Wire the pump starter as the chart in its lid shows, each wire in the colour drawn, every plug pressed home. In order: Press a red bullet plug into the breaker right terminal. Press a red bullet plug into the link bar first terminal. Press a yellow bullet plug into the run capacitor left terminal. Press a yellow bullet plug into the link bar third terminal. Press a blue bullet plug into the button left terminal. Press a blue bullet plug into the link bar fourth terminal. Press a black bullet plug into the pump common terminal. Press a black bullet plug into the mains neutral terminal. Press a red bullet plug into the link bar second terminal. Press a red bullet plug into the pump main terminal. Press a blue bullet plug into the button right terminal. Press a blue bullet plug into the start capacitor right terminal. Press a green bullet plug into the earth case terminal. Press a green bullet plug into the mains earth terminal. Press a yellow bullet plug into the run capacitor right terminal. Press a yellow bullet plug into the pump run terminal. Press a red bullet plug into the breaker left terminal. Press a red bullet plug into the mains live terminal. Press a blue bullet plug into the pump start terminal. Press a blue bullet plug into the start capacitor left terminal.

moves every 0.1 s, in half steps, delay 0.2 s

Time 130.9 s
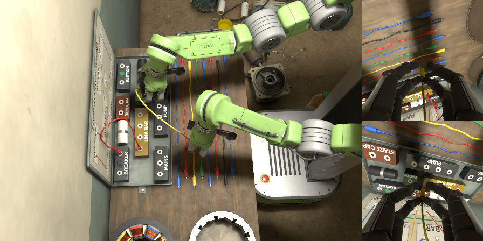C570 R462782371476597493528500404013t518486647i518514647m482508647r482491647e550733400 L503783332482598495480492402013t518515647i518486647m482491646r482509646e585751323

R438546483 L491496506
R467540491
R486524497
R498512502
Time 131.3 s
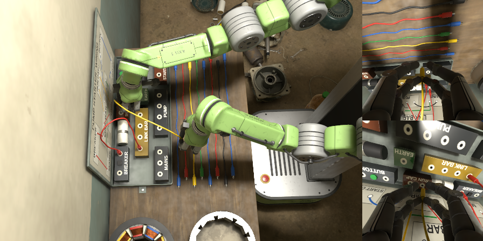C570 R447791367476597493528500404013t518486647i518514647m482508647r482491647e536724396 L499782334474596503489500401013t518515647i518486647m482491646r482509646e585754323

hold
R503500503500500502500
hold
hold
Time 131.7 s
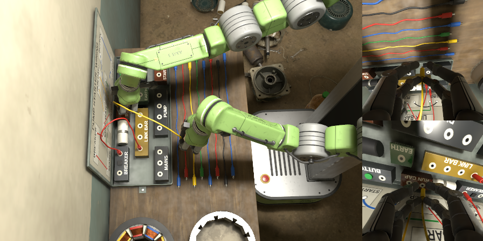C570 R447792367475596493528500404013t518486647i518514647m482508647r482491647e536724396 L499782334474596503489500401013t518515647i518486647m482491646r482509646e585754323

hold
hold
hold
R503498503
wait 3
R502502500504500501500
R502508502506500501500
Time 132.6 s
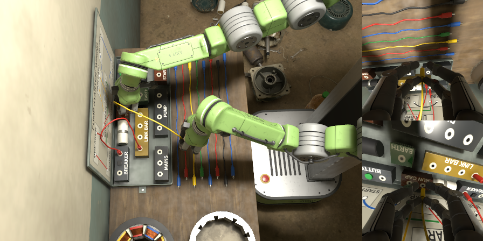C570 R447792367474596493528500404013t518486647i518514647m482508647r482491647e536724396 L499782334474596503489500401013t518515647i518486647m482491646r482509646e585754323

R502512502
R502510500
R504510501
R504510501
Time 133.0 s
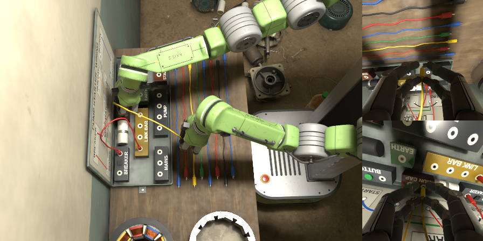C570 R446795367474596495528503404013t518486647i518514647m482508647r482491647e536724395 L499782334474596503489500401013t518515647i518486647m482491646r482509646e585754323

R508514502
R510516502
R509516504
R507512504
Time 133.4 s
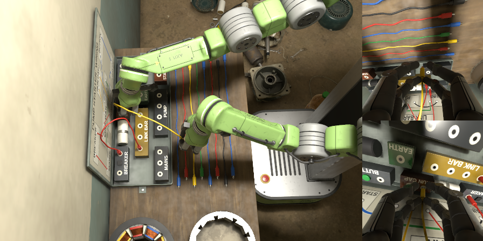C570 R447796367473596495528503404013t518486647i518514647m482508646r482491647e536725395 L499782334474596503489500401013t518515647i518486647m482491646r482509646e585754323

R505510503502500498500
hold
hold
hold
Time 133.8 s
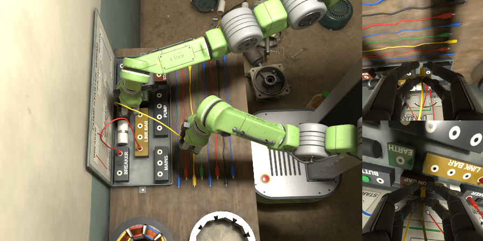C570 R447796367473596496528503404013t518486647i518514647m482508646r482491647e536725395 L499782334474596503489500401013t518515647i518486647m482491646r482509646e585754323

R508518502
R510526502
R511534504
R513538505
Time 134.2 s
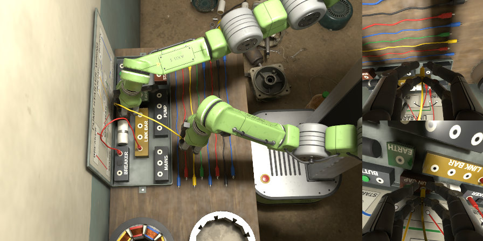C570 R446797367472596495528504404013t518486647i518514647m482508645r482490647e536725395 L499782334474596503489500401013t518515647i518486647m482491646r482509646e585754323

R511536506
hold
hold
hold
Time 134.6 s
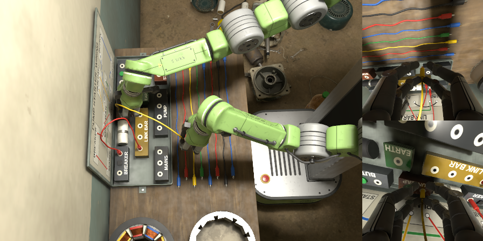C570 R447798367471596495528504404013t518486647i518514647m482508645r482490646e536726395 L500782334474596503489500401013t518515647i518486647m482491646r482509646e585754323

R509516504501500496500m500508502r500495500e502512500 Le500498500
R507504504m500509502r500494500
R508488502500500498500m500510502r500493500
R508460502m500505501
